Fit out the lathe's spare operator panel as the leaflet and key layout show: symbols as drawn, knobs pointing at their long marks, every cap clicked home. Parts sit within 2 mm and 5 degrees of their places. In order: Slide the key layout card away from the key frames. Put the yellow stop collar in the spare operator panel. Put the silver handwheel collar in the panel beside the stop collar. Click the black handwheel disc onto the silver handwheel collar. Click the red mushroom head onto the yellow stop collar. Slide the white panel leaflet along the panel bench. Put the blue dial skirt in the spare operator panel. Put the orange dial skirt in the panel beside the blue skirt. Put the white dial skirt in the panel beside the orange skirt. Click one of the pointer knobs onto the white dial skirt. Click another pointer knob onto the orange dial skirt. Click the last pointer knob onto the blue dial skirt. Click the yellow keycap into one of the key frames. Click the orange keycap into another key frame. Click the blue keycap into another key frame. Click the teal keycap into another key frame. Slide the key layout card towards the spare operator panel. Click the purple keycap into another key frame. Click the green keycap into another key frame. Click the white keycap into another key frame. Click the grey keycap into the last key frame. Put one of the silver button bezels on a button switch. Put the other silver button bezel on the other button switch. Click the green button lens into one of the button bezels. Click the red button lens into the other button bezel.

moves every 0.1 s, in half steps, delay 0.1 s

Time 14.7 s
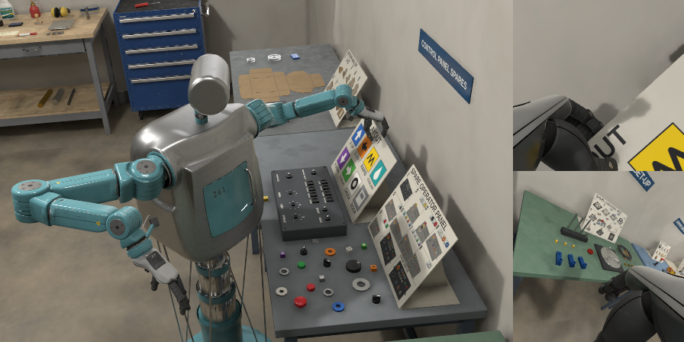C531 R425741507500600500575500433096t515488623i521606624m504606625e339691548 L599758727514599500401514494020t515471625i524436626m506436625e501735740

Lt500495500i500500499m501505500
Lt500495500i500499500m500505500
Lt500495500m500505500
Lt500495500i500499500m500501500
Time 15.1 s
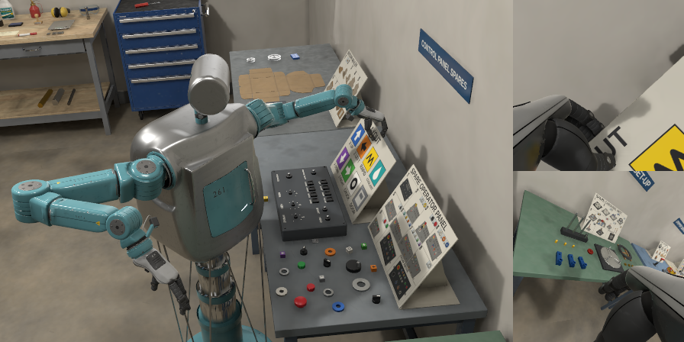C531 R425741507500600500575500433096t515488623i521606624m504606625e339691549 L599758727514599500401514494010t516465625i524438625m507442626e501735740

Lt499495500
Lt499495500
Lt500494497i499504499m499506497
L500500502t502482492i498510497m499513494
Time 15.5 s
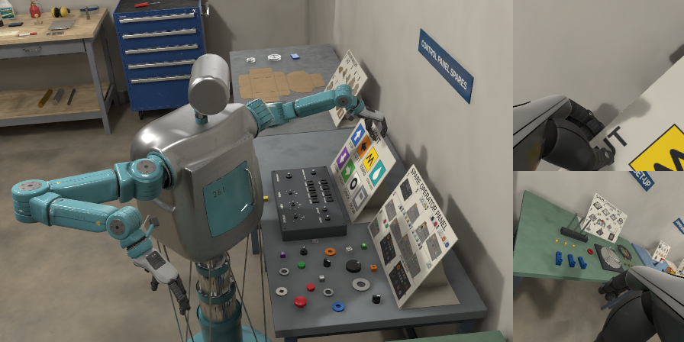C531 R425741507500600500575500433096t515488623i521606624m504606625e339691549 L599758727514599500401514494006t515461625i524437625m507442626e501735740

L500504518500502500500t504471485i498515495m498518491
L499504539500504500500t504470484i498514495m498519490
L497504561500506498500
L496504575500508498500t504472485
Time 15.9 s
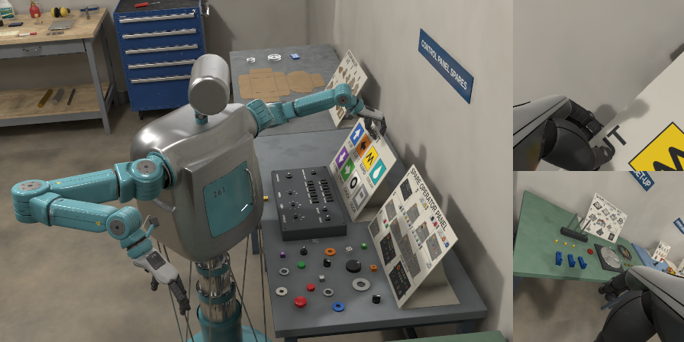C531 R425741507500600500575500433096t515488623i521606624m504606625e339691549 L599758730514599500401514495000t516457623i523441624m506445625e500735741

L496506583m498517490
L495506587502504500500
L495506587
L494506589500502498500
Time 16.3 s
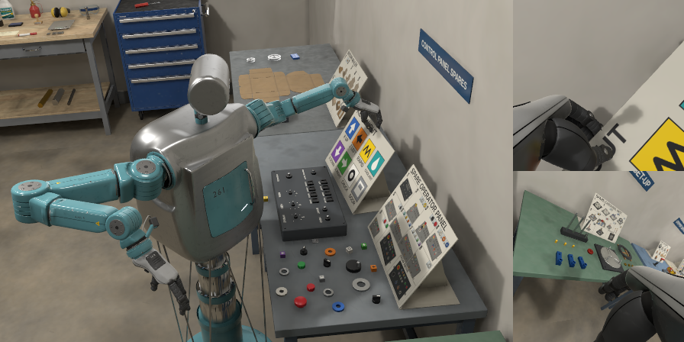C531 R425741507500600500575500433096t515488623i521606624m504606625e339691549 L598758746513599499401513499000t517457623i523441624m506445625e499733742

L496506590
L497506588t501473485i498514494
L496506583
L495506579
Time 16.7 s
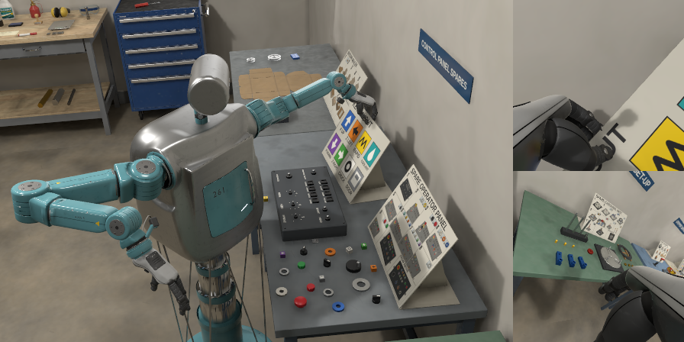C531 R425741507500600500575500433096t515488623i521606624m504606625e339691549 L597758764514599498401514500000t517457623i523440624m505445625e503730742

L496506565
L498506549502502499500
L499506529
hold
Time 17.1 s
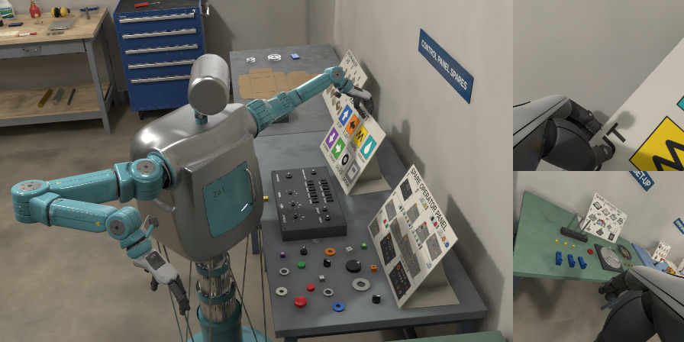C531 R425741507500600500575500433096t515488623i521606624m504606625e339691549 L597758777514599498401514500000t517457623i523440624m505445625e508726742

Lt500474486
L500506502502500499500
hold
hold
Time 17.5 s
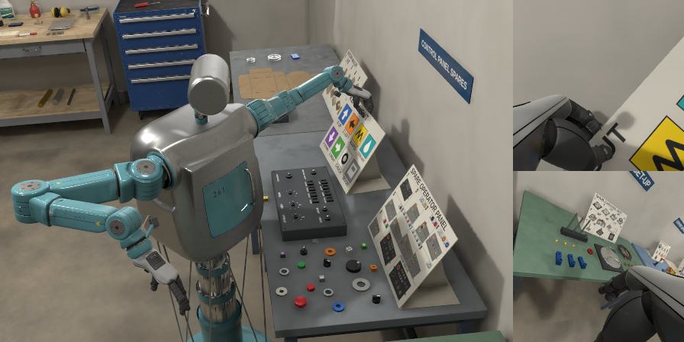C531 R425741507500600500575500433096t515488623i521606624m504606625e339691549 L597758778514599499401514501000t517457623i523440624m505445625e509725742

L499504504t499486495i499507498m500509496
L499500504t499500500i500501500m500501500
Lt500501500i500499500m500499500
Lt500501500i500499500m500498500
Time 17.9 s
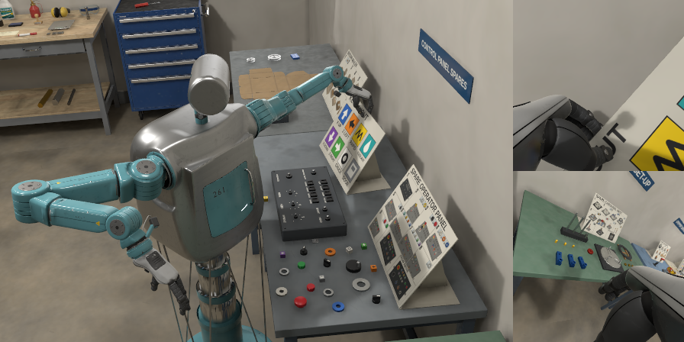C531 R425741507500600500575500433096t515488623i521606624m504606625e339691549 L597758779514599499401514501002t517459623i523439624m506445626e509725742

Lt500501499i500498499m500498499
Lt499502500i500498500m500498500
Lt499513500i500490500m500489499
Lt498522501i500484501m500485500
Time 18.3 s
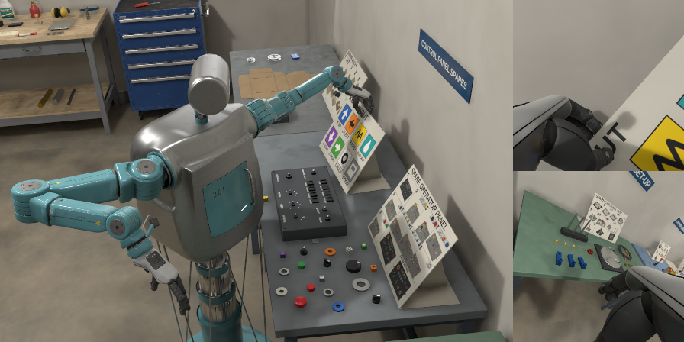C531 R425741507500600500575500433096t515488623i521606624m504606625e339691548 L597758779514599499401514501007t517461623i523436624m506441626e509725742

Li500488501
Lt499510501i500495501
L500498500t500502501i500501501m501498500
L500480500t500505500i500496500m501494500
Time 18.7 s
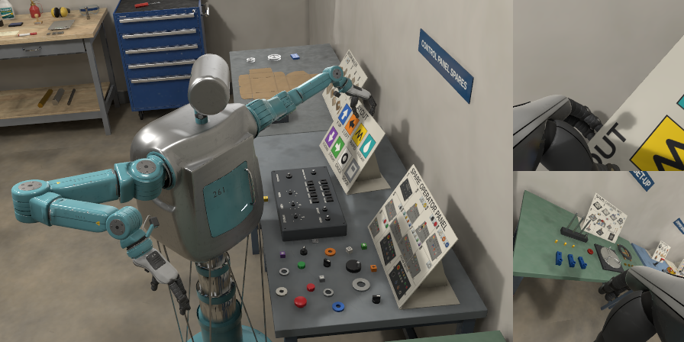C531 R425741507500600500575500433096t515488623i521606624m504606625e339691549 L597758779514599499401514501040t515480624i523423625m506427626e508725742

L500458498t500510500i500490500m500489500
L501442494t500510500m500489500e506488500
L501440486i500496500
L503452455500502500500
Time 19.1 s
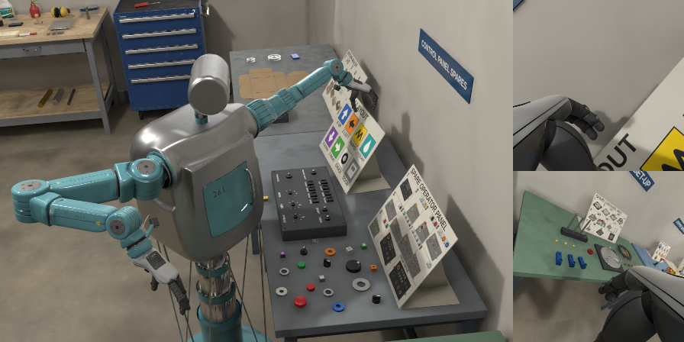C531 R425741507500600500575500433096t515488623i521606624m504606625e339691549 L597749778514599499401514501059t515489624i523414626m506417626e509723743

L503470420
L505488398500504500500
L507500388500506502500
L511510387500508502500
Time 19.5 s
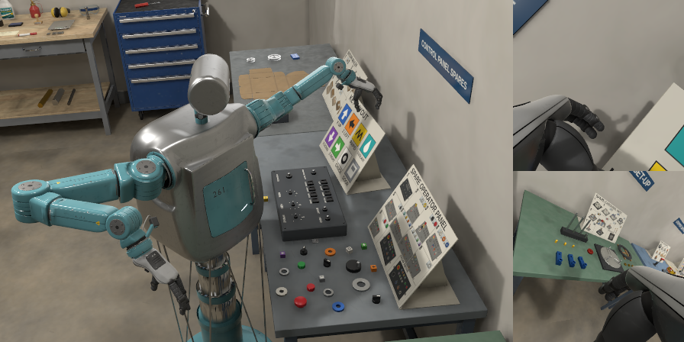C531 R425741507500600500575500433096t515488623i521606624m504606625e339691549 L597743762514599500401514503061t515491624i523415626m506415626e506726743

L515518388500508502500e495512497
L519526391498506501500
L523532392498508501500
L526538395500510502500
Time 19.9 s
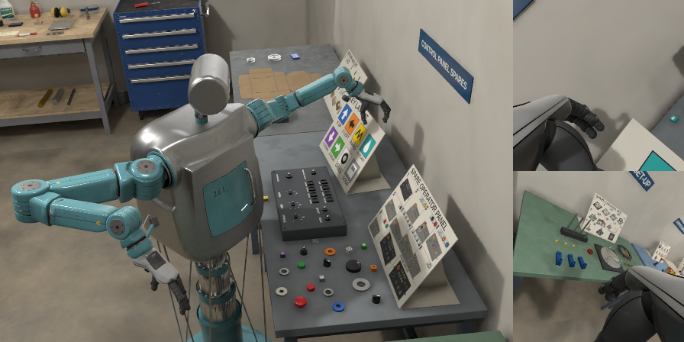C531 R425741507500600500575500433096t515488623i521606624m504606625e339691548 L601748738513599500401513507061t515491624i523415626m506415626e504729742

L529546398500510502500
L532554405500508502500
L533558409500510502500e535492490
L535564416499512504500
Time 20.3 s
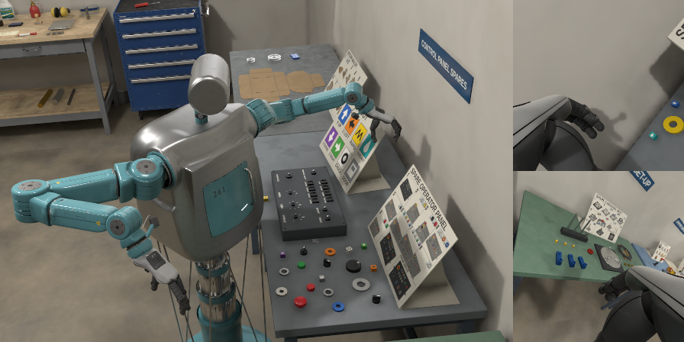C531 R425741507500600500575500433096t515488623i521606624m504606625e339691548 L607758718511599499402511514061t515491624i523415626m506415626e509731740

L538570421499512504500
L541576426500512502500
L542580430500512502500
L539578442499512504500
